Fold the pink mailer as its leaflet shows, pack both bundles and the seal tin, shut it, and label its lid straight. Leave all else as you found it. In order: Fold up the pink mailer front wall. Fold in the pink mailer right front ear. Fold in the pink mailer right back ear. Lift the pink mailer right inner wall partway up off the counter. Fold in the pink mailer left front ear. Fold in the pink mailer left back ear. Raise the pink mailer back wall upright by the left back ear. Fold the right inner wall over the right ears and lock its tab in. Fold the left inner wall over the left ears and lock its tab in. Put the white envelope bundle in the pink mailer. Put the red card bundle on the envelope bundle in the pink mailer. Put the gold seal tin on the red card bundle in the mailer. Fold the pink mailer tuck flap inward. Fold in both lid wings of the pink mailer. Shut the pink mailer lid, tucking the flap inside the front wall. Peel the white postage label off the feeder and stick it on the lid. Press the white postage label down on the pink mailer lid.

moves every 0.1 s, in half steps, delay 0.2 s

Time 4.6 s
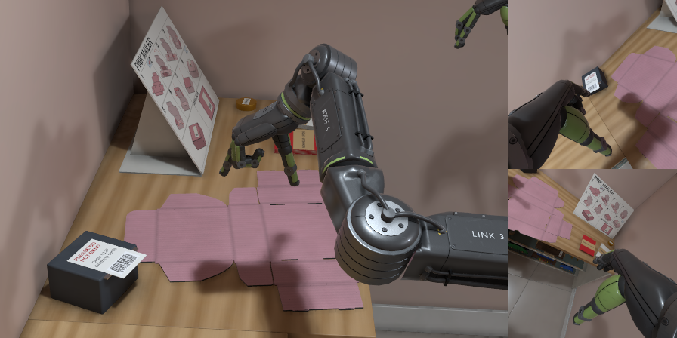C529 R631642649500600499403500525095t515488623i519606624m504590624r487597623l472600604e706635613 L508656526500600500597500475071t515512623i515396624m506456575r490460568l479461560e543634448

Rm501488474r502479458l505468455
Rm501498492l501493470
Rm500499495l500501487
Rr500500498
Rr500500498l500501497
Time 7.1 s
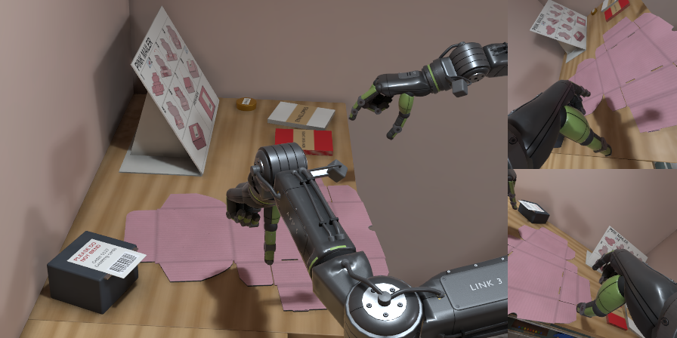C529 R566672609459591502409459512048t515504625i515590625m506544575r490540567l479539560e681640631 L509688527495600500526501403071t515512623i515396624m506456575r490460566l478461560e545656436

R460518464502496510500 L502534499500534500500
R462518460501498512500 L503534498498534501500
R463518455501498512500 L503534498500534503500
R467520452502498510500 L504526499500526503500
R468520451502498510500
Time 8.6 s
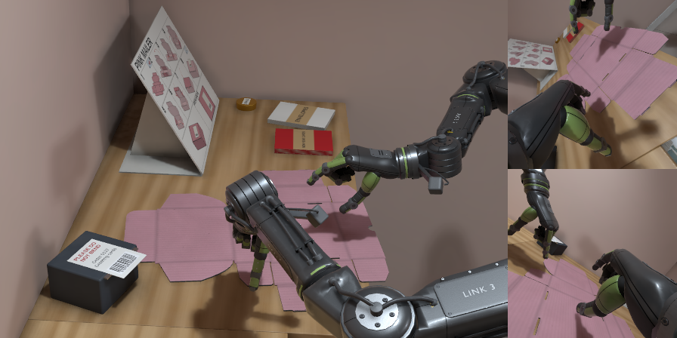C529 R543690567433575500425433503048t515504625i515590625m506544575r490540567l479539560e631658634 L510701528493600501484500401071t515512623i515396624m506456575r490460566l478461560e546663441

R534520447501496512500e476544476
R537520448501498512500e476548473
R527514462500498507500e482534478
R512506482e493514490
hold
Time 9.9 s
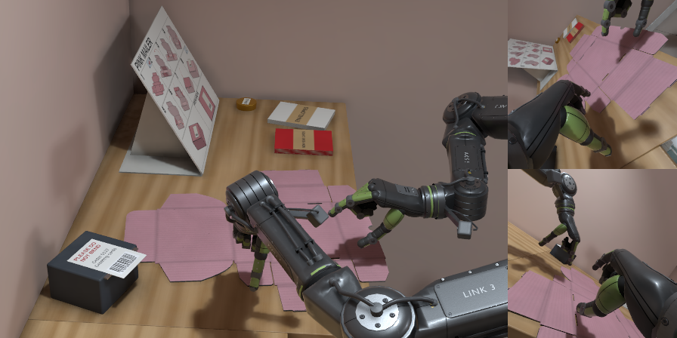C529 R551696551426567499433426499048t515504625i515590625m506544575r490540567l479539560e622674626 L510701528493600501484500401071t515512623i515396624m506456575r490460566l478461560e546663441

hold
B500497501
B499490505
B497481510
B495471515
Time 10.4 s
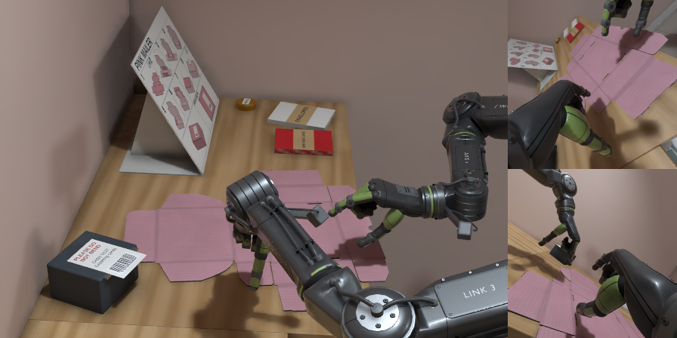C529 R551696551426567499433426499048t515504625i515590625m506544575r490540567l479539560e622674627 L510701528493600502485501401071t515512623i515396624m506456575r490460566l478461560e546663441

B494462519
B494455522
B494448525
B493443529
B493440531
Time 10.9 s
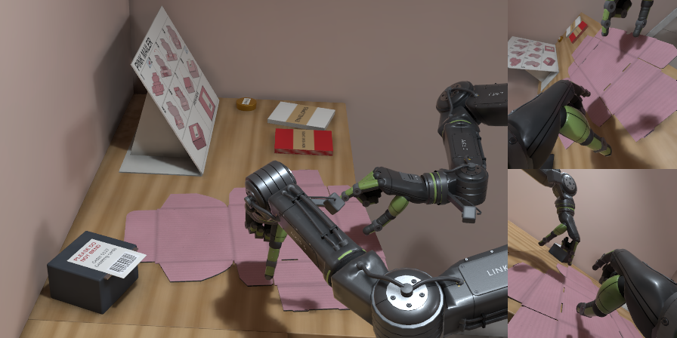C529 R555696563426567494434426494048t515504625i515590625m506544575r490540567l479539560e621674641 L517701537493600501491500400071t515512623i515396624m506456575r490460566l478461560e556663451

B492438531
B492437531
B492438531
B493440530
B493444528
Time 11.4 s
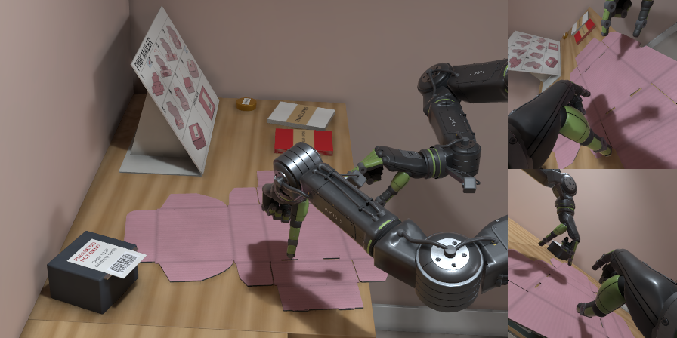C529 R560696585427567485435425486048t515504625i515590625m506544575r490540567l479539560e616674669 L525701554493600500503500400071t515512623i515396624m506456575r490460566l478461560e574663473

B494450525
B494457522
B495464518
B496472514
B497482509
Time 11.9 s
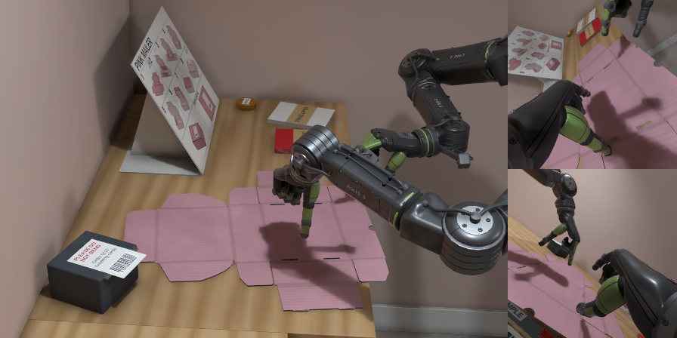C529 R562696603429567478436426480048t515504625i515590625m506544575r490540567l479539560e609674693 L530701569493600499513500401071t515512623i515396624m506456575r490460566l478461560e588663494

B499492505
hold
hold
hold
R503498503
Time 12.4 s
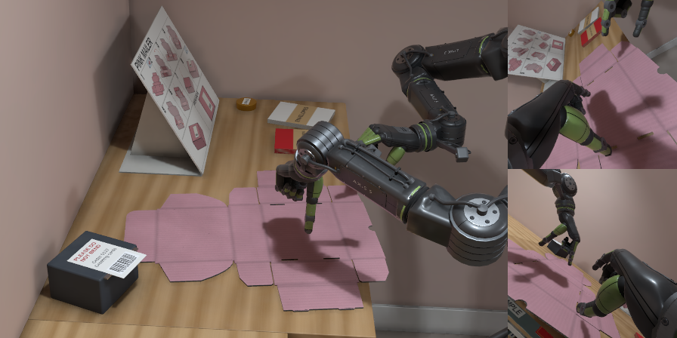C529 R562696606430567476437426478048t515504625i515590625m506544575r490540567l479539560e606674700 L531701572493600499516500401071t515512623i515396624m506456575r490460566l478461560e592663500

hold
hold
hold
hold
R510526497500498500500 L504524499
R517554495500496500500 L504550501500498500500
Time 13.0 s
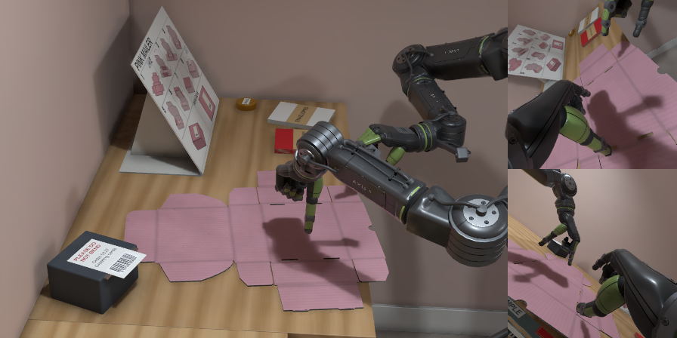C529 R562696607430567476437426478048t515504625i515590625m506544575r490540567l479539560e607674700 L531701572493600499515500401071t515512623i515396624m506456575r490460566l478461560e591663500

R517558495 L504562501500496500500
R513550494500498500500e505520490 L504556501
R505546490 L502534499
R496540489
R498522494
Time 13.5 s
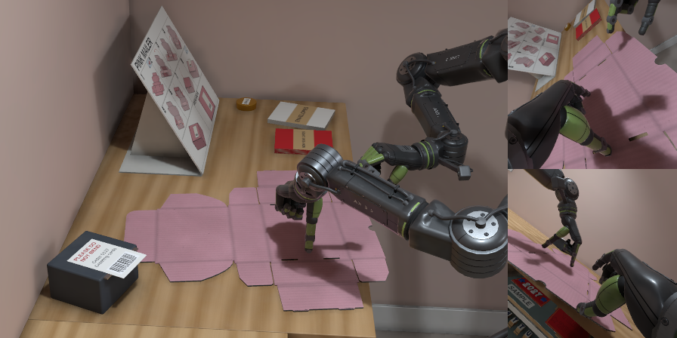C529 R565708606430567474437426477048t515504625i515590625m506544575r490540567l479539560e609679699 L532713572494600499517500401071t515512623i515396624m506456575r490460566l478461560e593669500

R501506498
hold
hold
R502496499 L502498499
L502504499
L502510499
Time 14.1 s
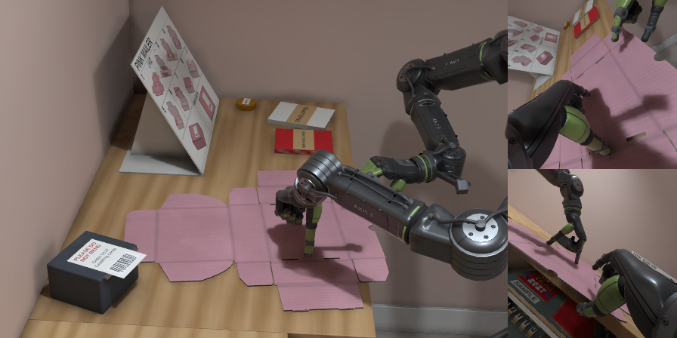C529 R565714604430567474437426477048t515504625i515590625m506544575r490540567l479539560e609682697 L532714572493600499517500401071t515512623i515396624m506456575r490460566l478461560e594670500

L502512499
L500510500
L500510500
L502514499i500498499
L501516498i500497499
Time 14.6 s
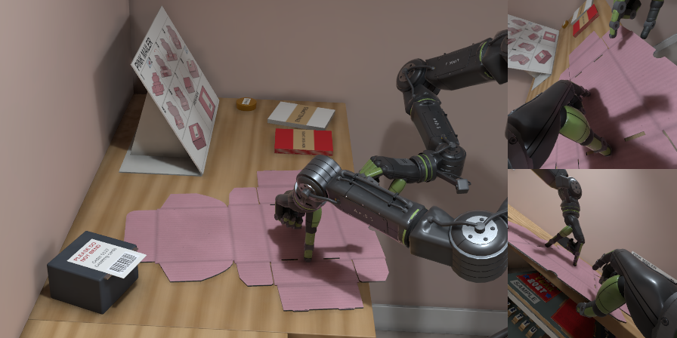C529 R565714604430567474437426477048t515504625i515590625m506544575r490540567l479539560e609682697 L531717572493600499517500401071t515513623i515396624m506456575r490460566l478461560e594671501

L501518498t500498501
Li500496499
L501518496t500497501
Lt500496502i500496499
hold
R498500499 L501518498
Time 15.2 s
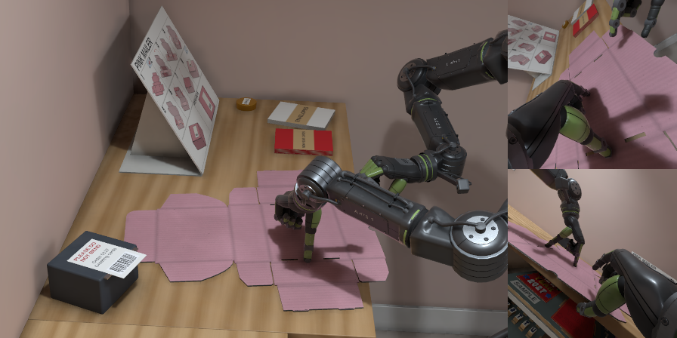C529 R565714604430567474437426477048t515504625i515590625m506544575r490540567l479539560e609682697 L531717572493600499517501401073t515514622i515396624m506456575r490460566l478461560e594671501

R485502498 L501522498
R472504498 Lt501495501
R476500497 L501524496t501495502
R485492498 Lt501494502
R492484500
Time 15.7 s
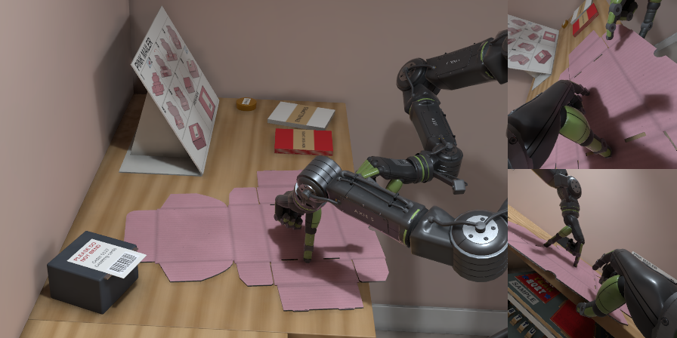C529 R562714604430567474437426477048t515504625i515590625m506544575r490540567l479539560e608682697 L531717572493600499517500401074t515514622i515394623m506456575r490460566l478461560e594671501

R496478499 Lt501493502
R491470497504500493500t499501500e484478501 Li501499500
R482464497506500486500e475466499 Lt500492503
R472458496507500481500 Li501500500
R464456492508500479500t499505500
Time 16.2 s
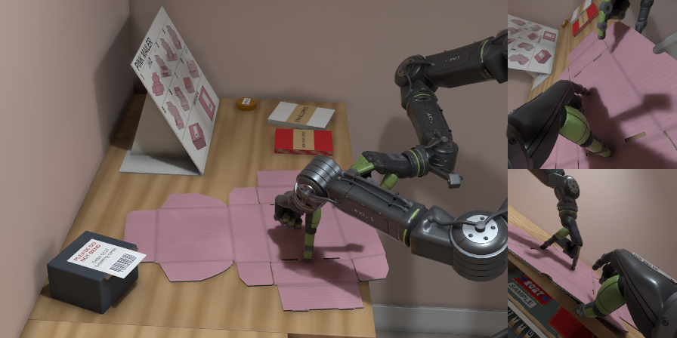C529 R560710604432569475436427476051t516501624i515590625m506544575r490540567l479539560e606679697 L531717572493600499517500401075t515514622i515393623m506456575r490460566l478461560e594671502

R457462490509500476500t499507500 Lt500492502
R448470489509500476500t500509501 L503524495502500499500i502501500
R442480488509500476500t500509501 L503526495t500491503i502502501
R438490490509500476500e465454481
R438502490509500476500t501510501e466456479 Li502504502
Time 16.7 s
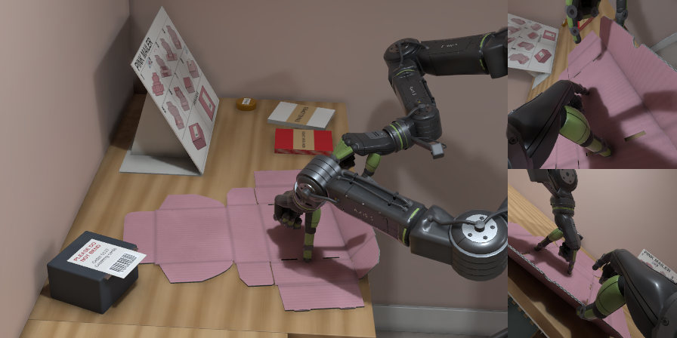C529 R550701603447583481422444472053t514499624i515590625m506544575r490540567l479539560e598667695 L531717573492600498518500402074t515514622i514393623m506456575r490460566l478461560e593671502

R439516492509500476500t501510501 Lt500490503i502505502
R445528492508500479500t502510501 Li502507502
R454532493506500479500 Li503508503
R467532493505500484500 L503526495i503509503
R477528494505500488500t502504500 Li503510503
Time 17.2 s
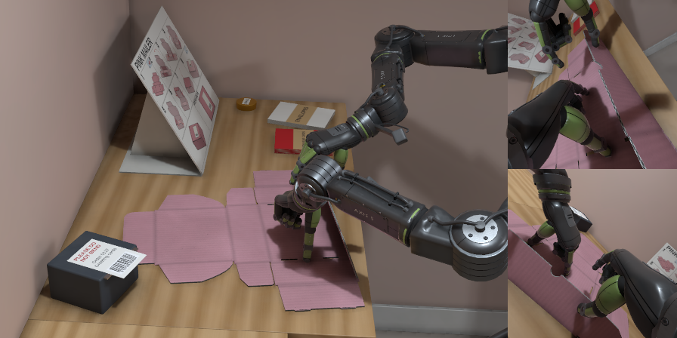C529 R536702601467594488412465468047t514505624i515590625m506544575r490540567l479539560e590658689 L531717573492600499518500402074t515513623i514393623m506456575r490460566l478461560e594671502

R487522498504500493500 Lt500489503i502511503
R491520499503500495500t503504500 Li502511503
R494520500 Li503512503
L503528495i503513504
Rt504505501 Lt501488504i503514504
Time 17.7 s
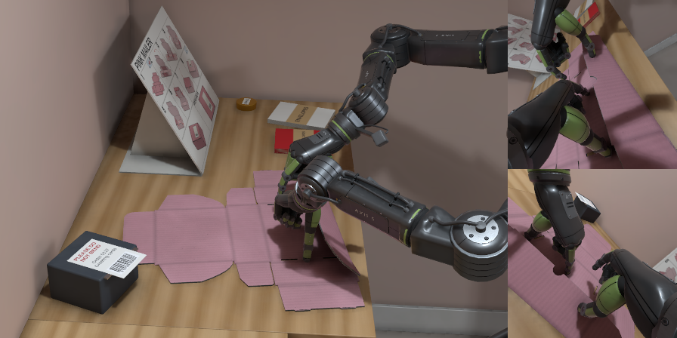C529 R531706600479597492409477466048t514504624i515590625m506544575r490540567l479539560e587656685 L531717573492600499518501402073t515514623i515395623m506456575r490460566l478461560e594671502

hold
Lt501487504
Lt501487504
hold
Rt504506501 Lt501486504
hold
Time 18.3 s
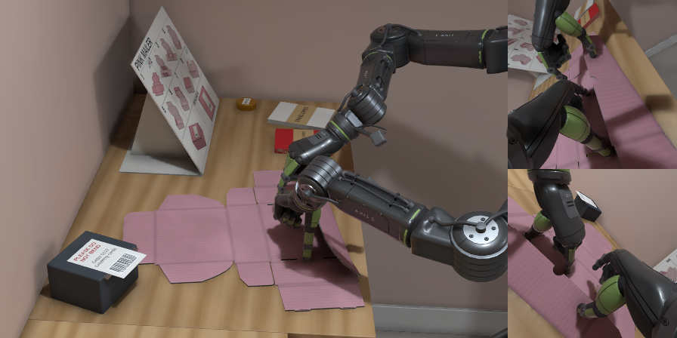C529 R531707600479598492409478466049t515503624i515590625m506544575r490540567l479539560e586656685 L531717573492600500518501402072t515513623i515396624m506456575r490460566l478461560e594671502

hold
hold
Lt502486504
hold
Lt502485504
Rt504507501
hold
hold
hold
Lt501485503
hold
hold
Lt502484504
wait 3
Lt501483504
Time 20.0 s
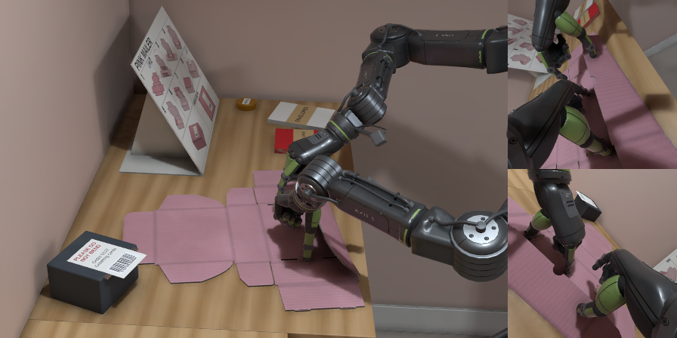C529 R531707600479598492409478466049t515503624i515590625m506544575r490540567l479539560e586656685 L531717573492600499518501402072t515513623i515396624m506456575r490460566l478461560e594671502

Rt505507500
hold
Rt504507500 Lt502483504
Rt504507501
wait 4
Lt502482504
hold
hold
Rt504508501 Li502513503
hold
Lt502483504
hold
Lt502484504
hold
hold
Lt502485504
R498514501497502505500t504501501i500506500
R504504501497502509500t504500501
R513492502495500516500t503498501
R525480505494500521500t502498500 L504530493i501512503
R537476505492500521500t501498500 Lt501485504
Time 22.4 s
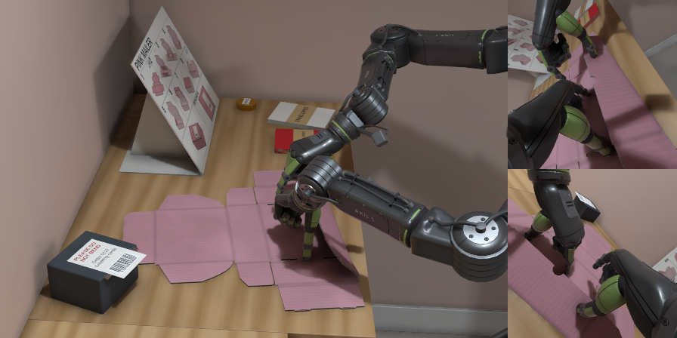C529 R532706600477597492409476467052t516503625i515595625m506544575r490540567l479539560e587657686 L531717573492600500518501402071t515513623i516397624m506456575r490460566l478461560e594671502

R544478506490500522500t500498500e523512527 L504528493
R546480515491504519500t500498500
R550482539494510506500t499498500
R547488557494516494500t498499500
R533498555492522488500
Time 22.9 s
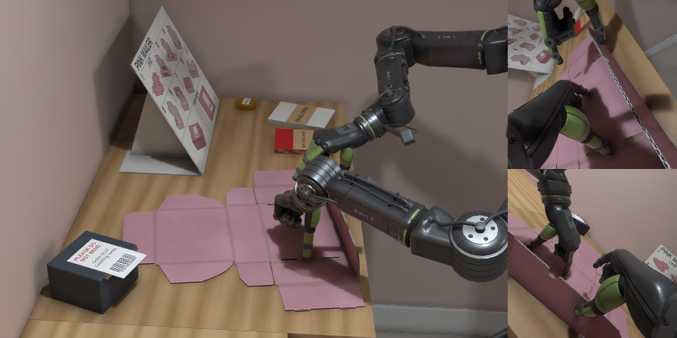C529 R541700602459590485415457469056t518499625i515596625m506544575r490540567l479539560e593660693 L531717573492600500518501402071t515512623i516396624m506456575r490460566l478461560e594671501

R520508544490528486500t498500499 Lt501486503
R514514540489530485500 Lt501487503
R514514540490530482500e512498511
R514512540490530482500e509492510
R512512538491530484500e512500511
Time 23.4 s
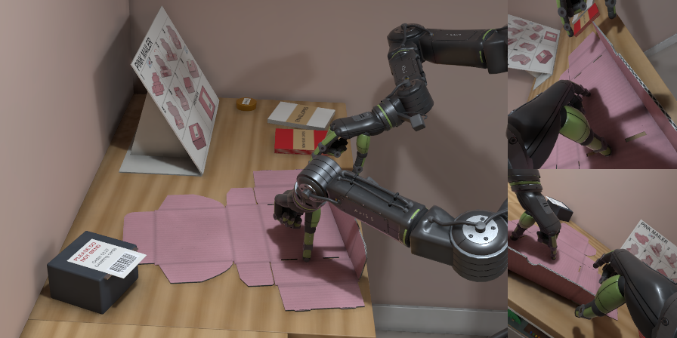C529 R550700616465593485407464493057t516498624i515596625m506544575r490540567l479539560e601661701 L531717573492600499518501402071t515512623i515397624m506456575r490460566l478461560e594671502

R514512540491530484500e514502510
R517514536489532485500
R521518529486532488500
R523522520486530494500
R520526504483530499500
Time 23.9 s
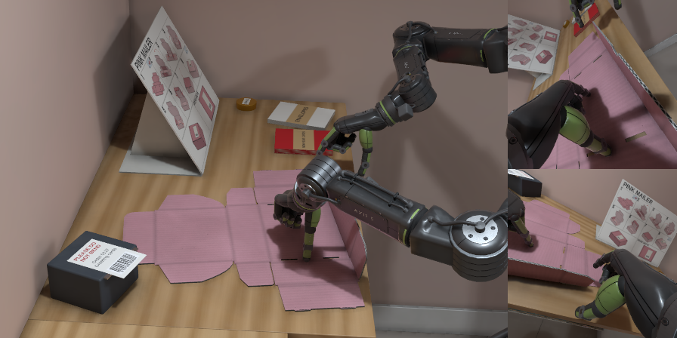C529 R555704627475596484405480524057t515497624i515596625m506544575r490540567l479539560e604660704 L531717573492600499518501402071t515513623i515397624m506456575r490460566l478461560e594671502

R517530488480528504500
R523534472478526509500 Lt501486504
R531532459478522509500
R540526452479514506500e488550462
R538520455483508505500e490540467
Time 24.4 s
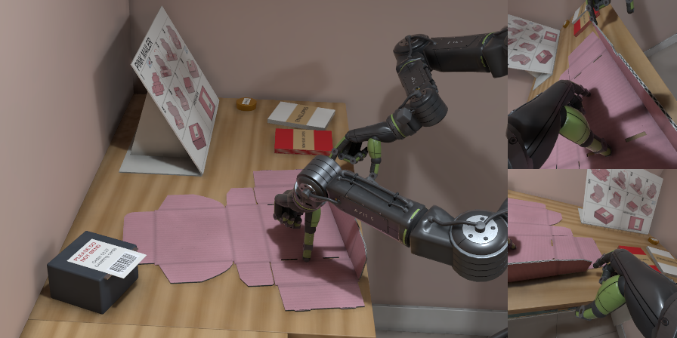C529 R562711627469591474416486552057t515497624i515596625m506544575r490540567l479539560e605670701 L531717573492600499518501402071t515513623i515397624m506456575r490460566l478461560e594671502

R522510475490504503500
R506502492
R499500498
R498500499500498500500
hold
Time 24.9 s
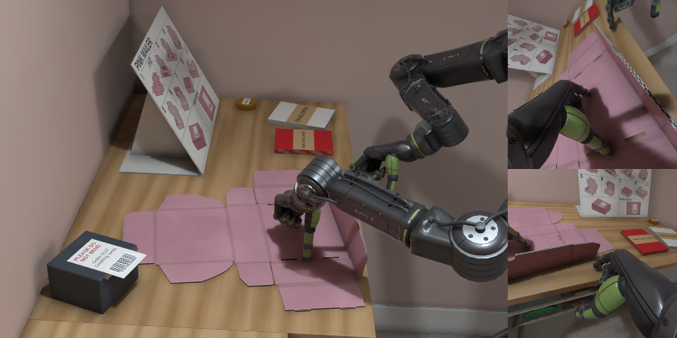C529 R569715618462586466421489560057t515497624i515596625m506544575r490540567l479539560e604679695 L531717573492600500518501402070t515512623i515397624m506456575r490460566l478461560e594671502

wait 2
Lt500487503
R496500499
R496502499 Li500512503
Lt501487503
R498500499
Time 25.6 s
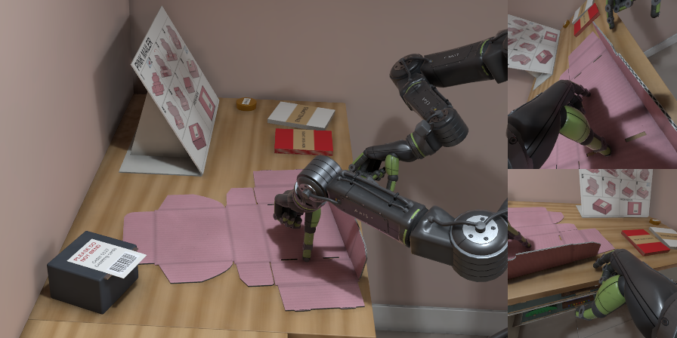C529 R568716618463586465420489559057t515497624i515596625m506544575r490540567l479539560e604678695 L531717573492600499518501402071t515512623i515397624m506456575r490460566l478461560e594671502

hold
hold
L502528493499500498500i501511502
hold
hold
Li502512503
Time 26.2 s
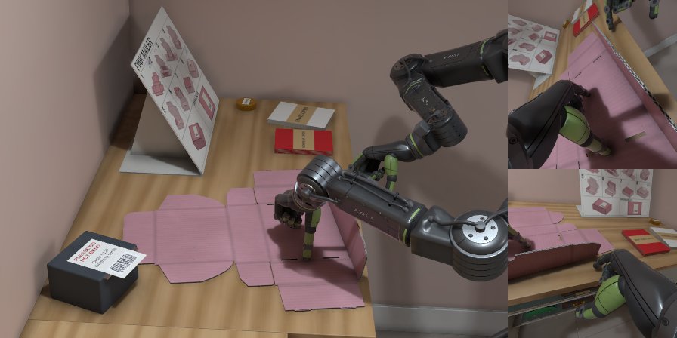C529 R568716618463586465420489560057t515497624i515596625m506544575r490540567l479539560e604678695 L531717573492600499518501402071t515512623i515397624m506456575r490460566l478461560e594671502

hold
hold
hold
Lt501488503
Lt501489503
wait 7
Lt501489503
hold
hold
hold
hold
hold
Lt502490503
hold
hold
hold
R466496512502496499500t500504500i500497500
R434492524502490499500t500507500i500494500 Lt501489503
R431490521503482497500t500507500i500494500
